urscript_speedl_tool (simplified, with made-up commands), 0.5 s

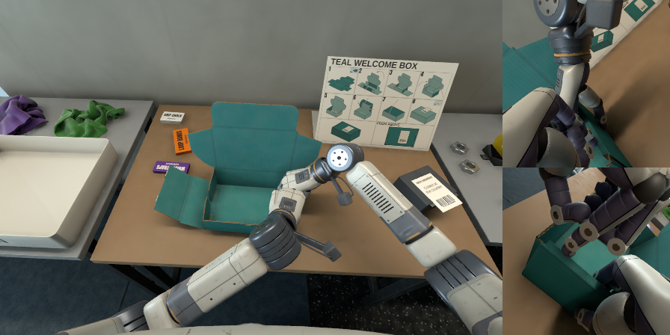R 123 632 357, 0 100 0, -100 0 -2, 3, tips 15 41 123, 20 59 125, 3 59 125, -12 57 121, -28 55 109. L 108 570 294, 9 96 25, -32 27 -91, 0, tips 21 -43 81, 18 -45 123, 6 -44 75, -10 -40 66, -22 -39 60. Base. Head 0 52. Camera 666, 0 79 62, 100 0 0

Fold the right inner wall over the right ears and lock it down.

right: speedl(in_tool([0.000, 0.000, 0.000, 0.00, 0.00, 0.00]), a=5)
right: rq_move(255)
right: set_thumb([-0.001, -0.002, 0.002])
right: set_index([0.001, 0.007, 0.004])
right: set_middle([0.000, 0.000, 0.000])
right: set_ring([0.000, 0.000, 0.000])
right: set_little([0.003, -0.001, -0.001])
left: speedl(in_tool([-0.001, 0.005, 0.017, 0.00, 0.00, 0.00]), a=5)
left: rq_move(255)
left: set_thumb([0.000, 0.000, 0.000])
left: set_index([-0.002, -0.006, 0.003])
left: set_middle([0.000, 0.000, 0.000])
left: set_ring([0.000, 0.000, 0.000])
left: set_little([0.000, 0.000, 0.000])
set_base([0.000, 0.000, 0.000])
set_head([0.00, 0.00])
